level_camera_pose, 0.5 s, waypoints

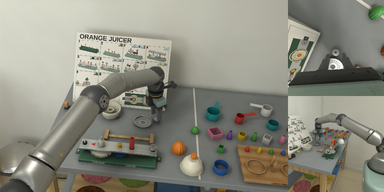R 108 946 1154, 9 99 5, 48 0 -88, 40. Base. Camera 990, 3 59 81, 100 -5 0
R527736539509599505548500412040 B500500500

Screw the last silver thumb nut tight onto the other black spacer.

R529738540510599506549500413040
